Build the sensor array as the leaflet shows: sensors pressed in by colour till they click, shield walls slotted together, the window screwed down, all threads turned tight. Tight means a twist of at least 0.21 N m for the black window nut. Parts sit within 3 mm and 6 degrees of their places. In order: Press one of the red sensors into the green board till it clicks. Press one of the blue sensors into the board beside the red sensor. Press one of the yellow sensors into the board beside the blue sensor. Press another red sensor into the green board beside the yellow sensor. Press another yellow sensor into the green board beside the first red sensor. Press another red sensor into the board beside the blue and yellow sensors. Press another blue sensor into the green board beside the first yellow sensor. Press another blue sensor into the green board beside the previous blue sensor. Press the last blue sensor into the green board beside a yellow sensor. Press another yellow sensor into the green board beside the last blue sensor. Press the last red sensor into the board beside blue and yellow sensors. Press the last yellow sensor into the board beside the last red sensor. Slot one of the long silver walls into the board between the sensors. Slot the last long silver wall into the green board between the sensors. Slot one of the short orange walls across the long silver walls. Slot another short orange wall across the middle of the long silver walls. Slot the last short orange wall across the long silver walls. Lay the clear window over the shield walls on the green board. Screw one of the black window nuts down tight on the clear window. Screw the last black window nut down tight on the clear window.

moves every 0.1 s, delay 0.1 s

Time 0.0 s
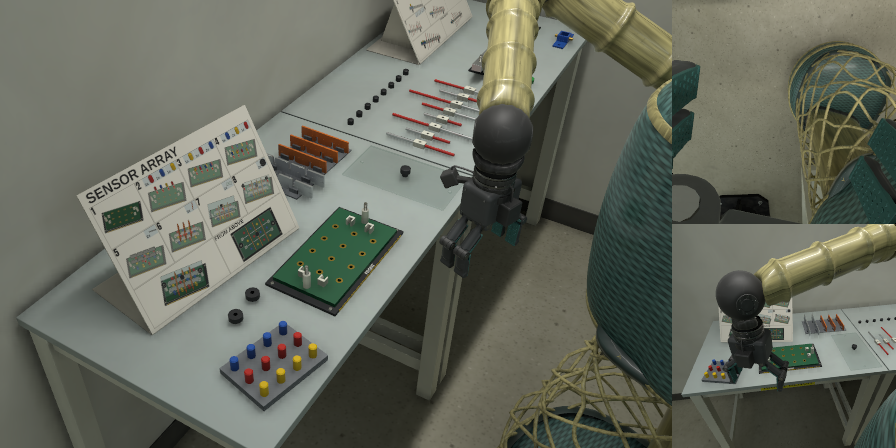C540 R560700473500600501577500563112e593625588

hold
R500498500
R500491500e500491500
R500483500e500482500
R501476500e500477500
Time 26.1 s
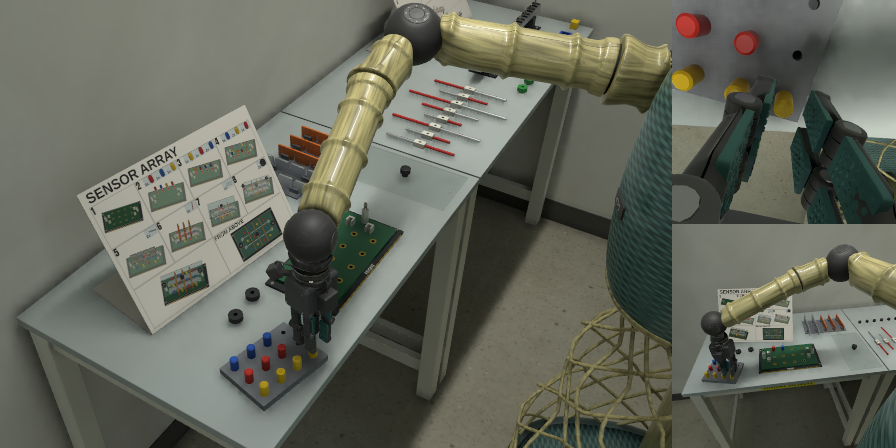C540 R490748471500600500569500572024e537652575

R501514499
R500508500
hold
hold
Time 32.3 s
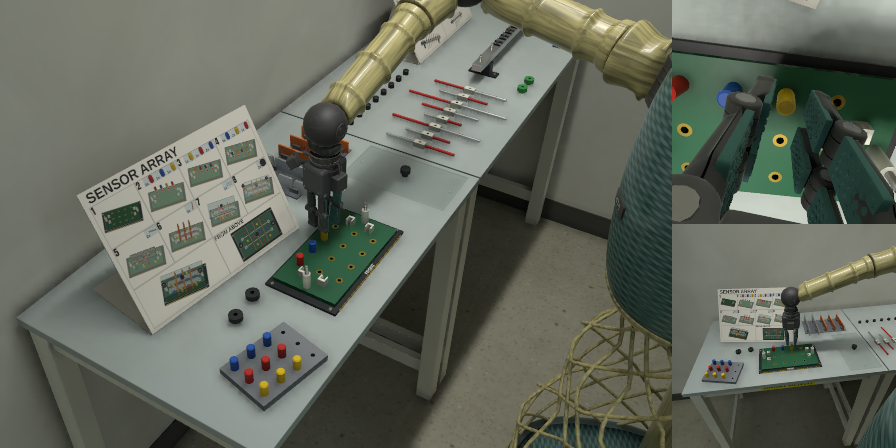C540 R495741551499600500565501576024e570645636

R490484453
R488493446501501500500
R488498445
R489499445500501500500e472502459
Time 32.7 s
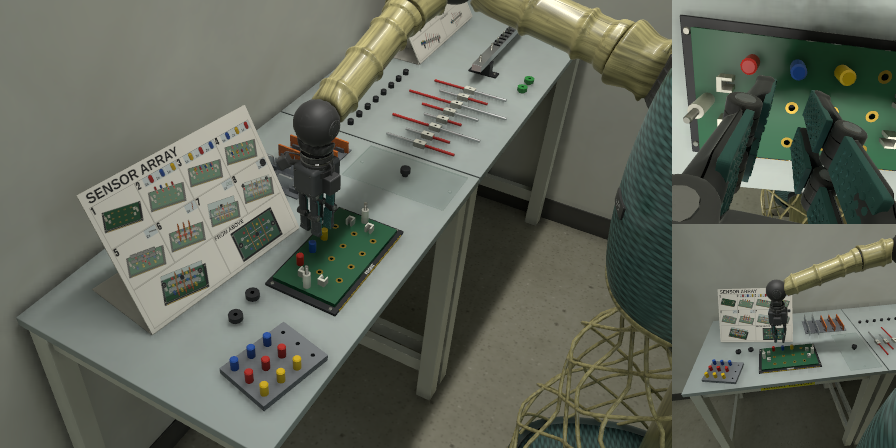C540 R490735531500600500566500575024e558642620

R488500446e474505459
R488500446e476504458
R488500445499501501500e477505456
R489500445
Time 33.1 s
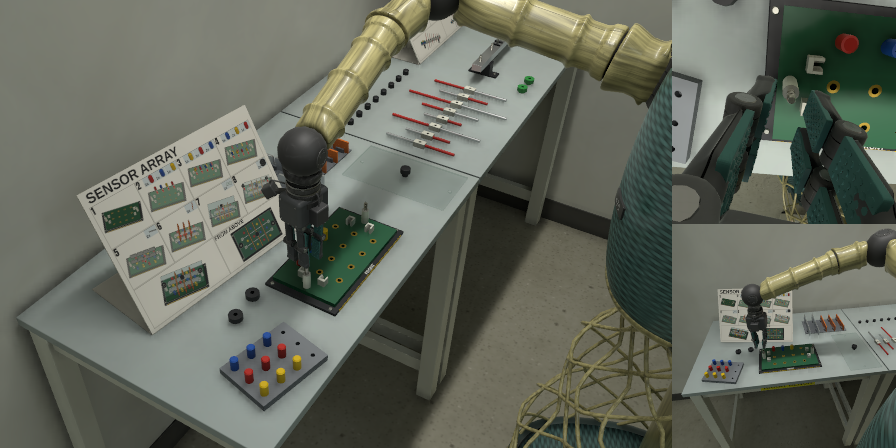C540 R485735507501600500567499574024e547644601

R489500446500501501500
R488500446500501500500
R488504447500501500500
R489512451500501501500
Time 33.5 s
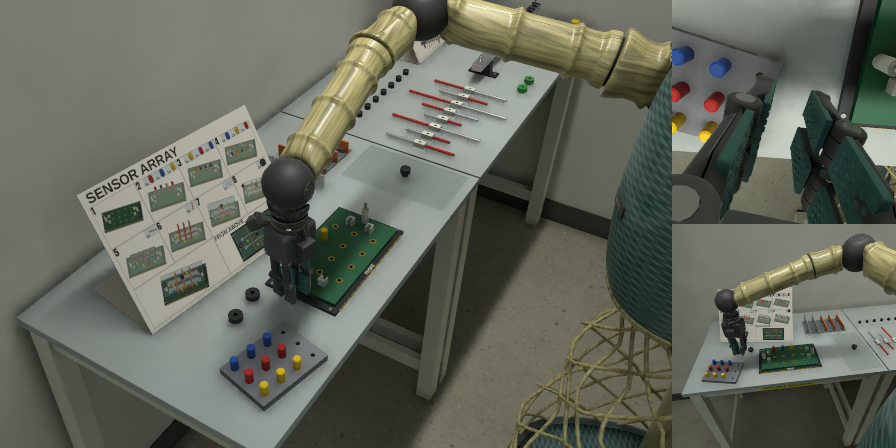C540 R480735486501600500568499573024e540645585

R492518463499501501500
R496519481
R499515495
R500507500
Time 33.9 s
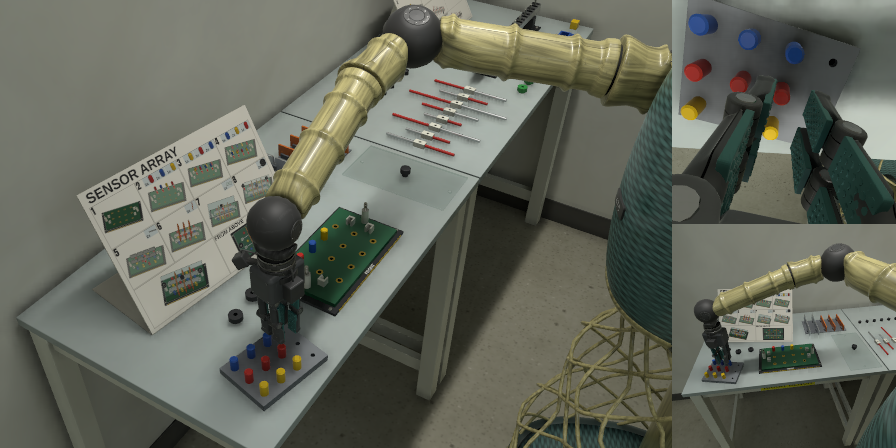C540 R476743470501600500569499572024e536651570

R500501499
R500499500
hold
R500500501
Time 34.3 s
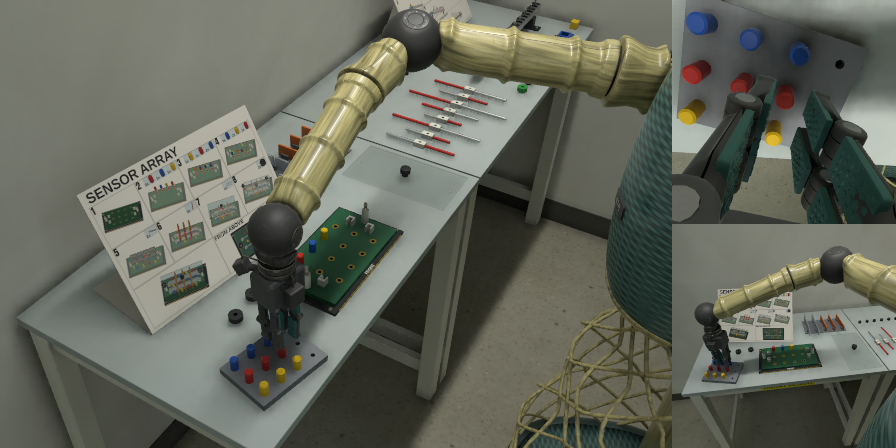C540 R476743470500600500569500572024e536652570

R501501500
R501506500
R500511500
R500517500
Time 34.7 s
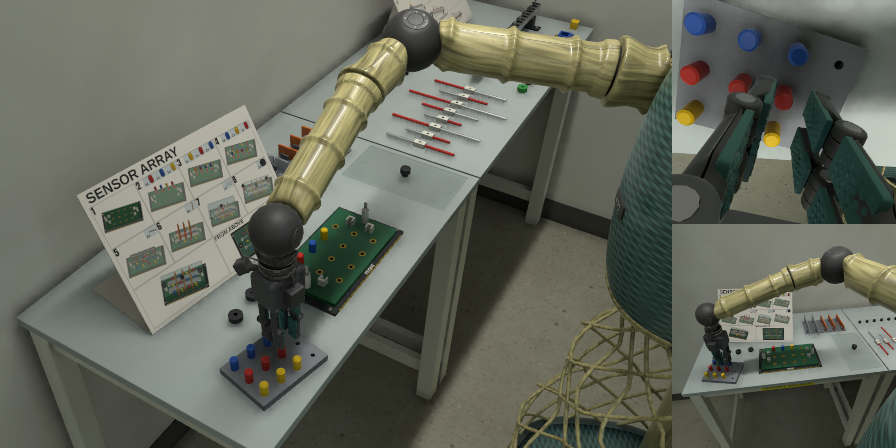C540 R477745470500600500569500572024e536652570

R500521501
R500520500
R500514500
R500507500
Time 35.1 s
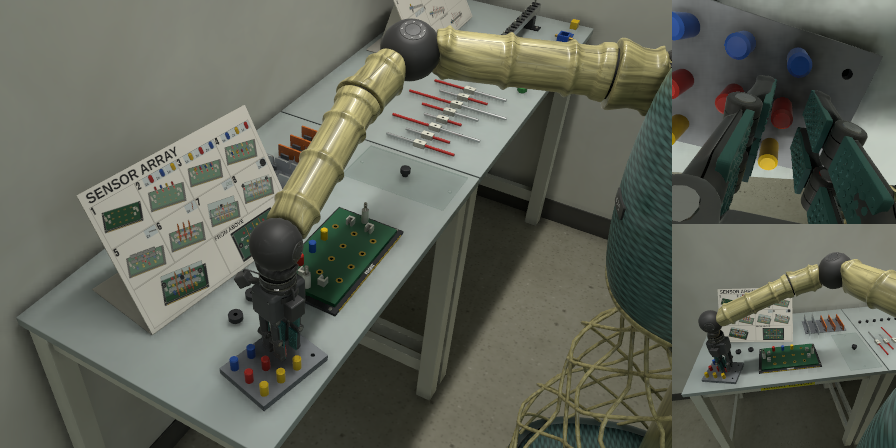C540 R476753470500600500569500572024e535657568

hold
hold
R501499500500500500476
hold
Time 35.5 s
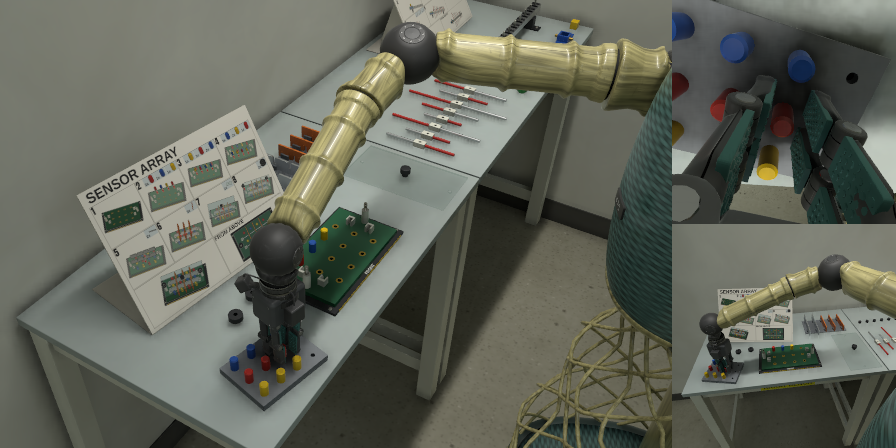C540 R477754470500600500569500572022e535658569

hold
R500500500
hold
hold
R500491500
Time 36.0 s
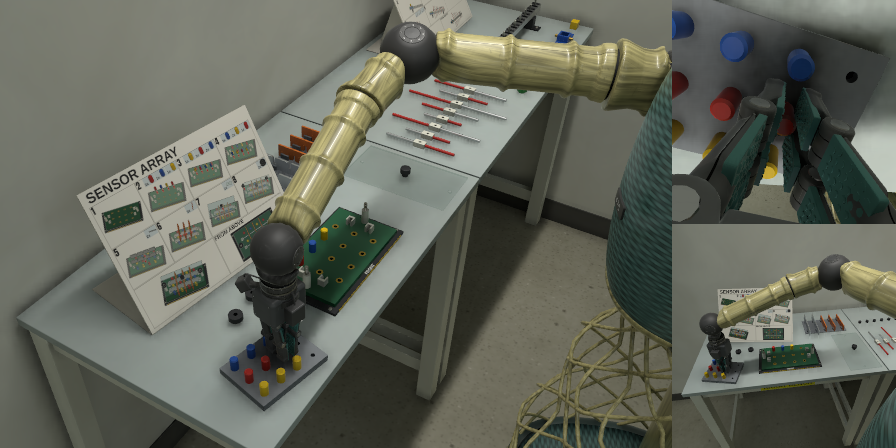C540 R477754470500600499569500572011e535658569

R500481501
R501467504501502500500
R504459511500504500500
R508463526500506500500
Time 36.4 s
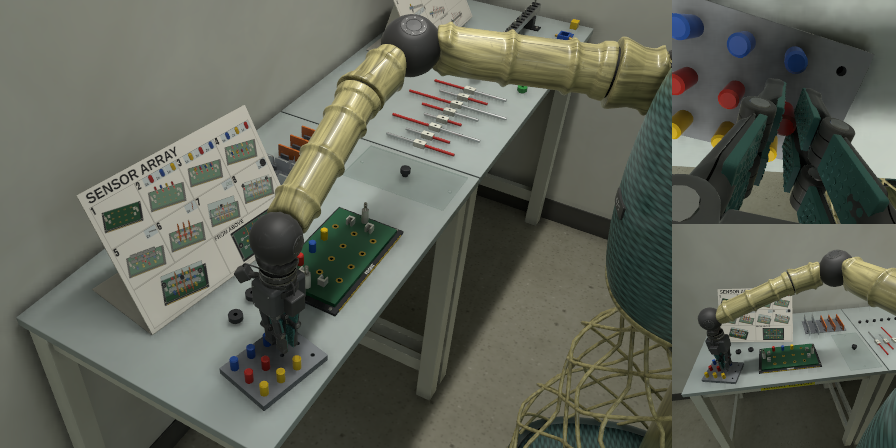C540 R477744472500600500571500571011e537650572

R511475541500507499500
R513487550500507499500
R514496553500507499500
R514500554500508499500
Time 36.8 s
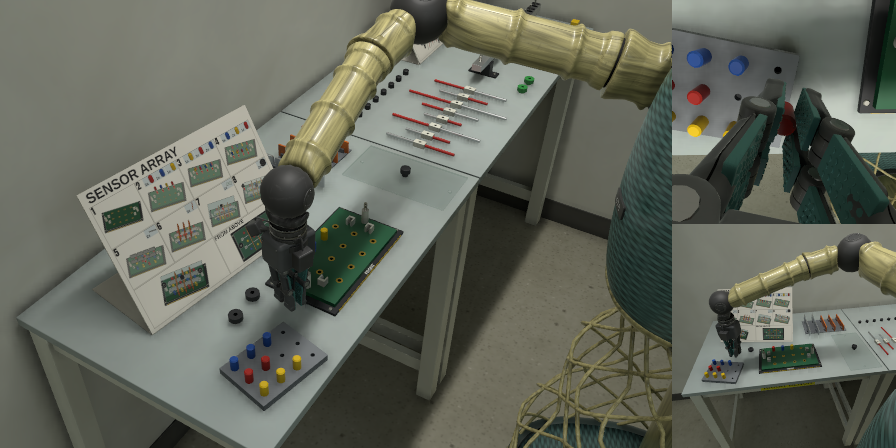C540 R481735487499600500577501564011e541644586

R514501554500508499500
R515501554500508499500
R515500554501508499500e524498545
R514500554501507500500e526498544
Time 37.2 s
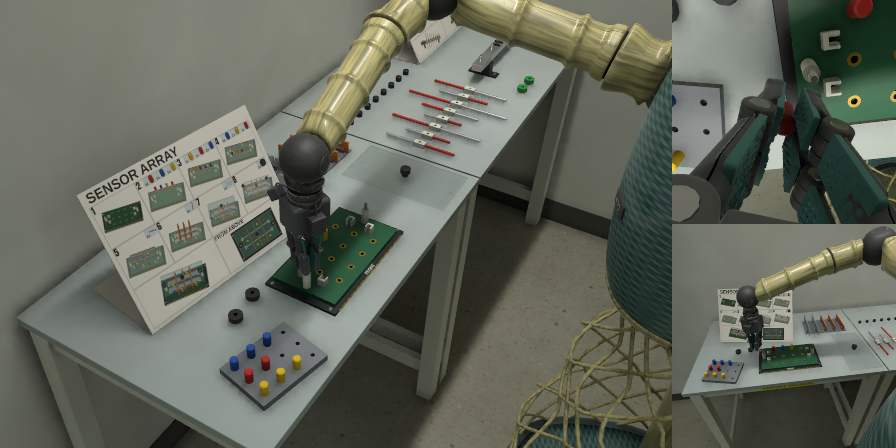C540 R487735510500600499584501555011e550641607

R514501553500507500500e527499542
R514500553500508499500e529499541
R514500553501508499500e530500539
R514501553501508499500
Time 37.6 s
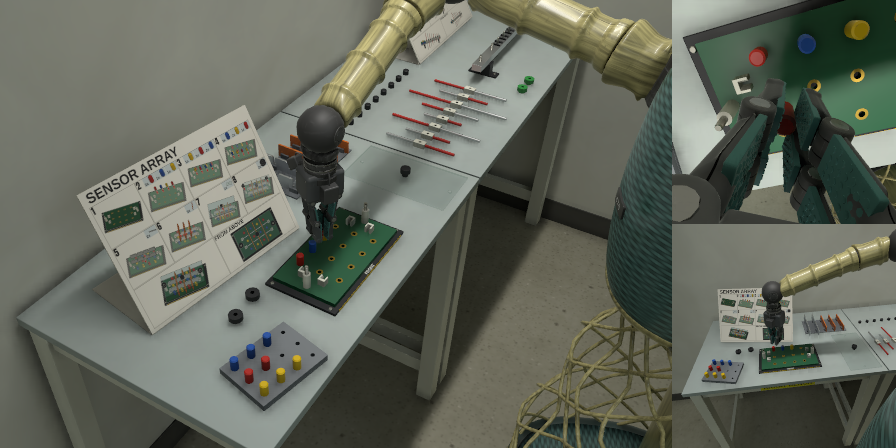C540 R494735537500600499590501543011e566640630

R514503552500507500500
R513511547500507500500
R511520540501507499500
R506523524501505499500
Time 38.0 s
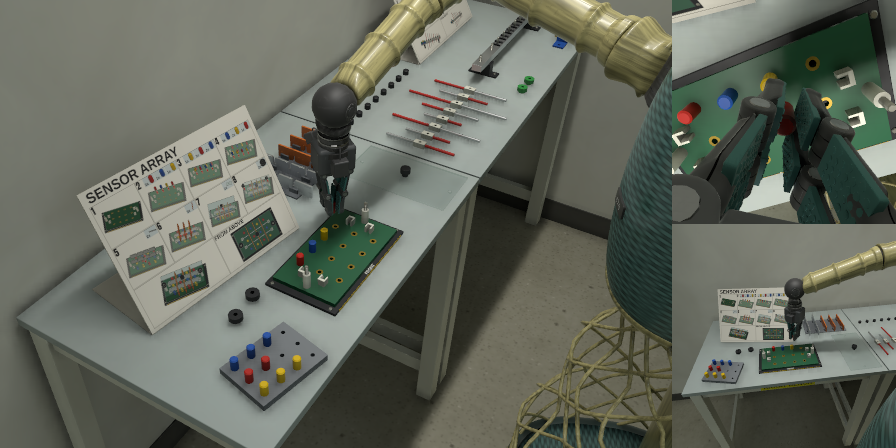C540 R501738558500600499594501533011e578643644

R502520509500503500500
R501511501
hold
hold
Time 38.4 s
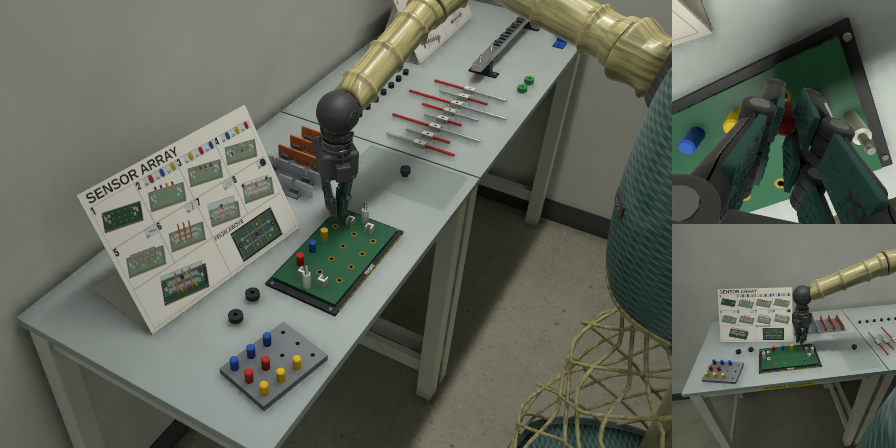C540 R502745563500600500596500529011e579645645

hold
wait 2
R500499499
hold
R499500499
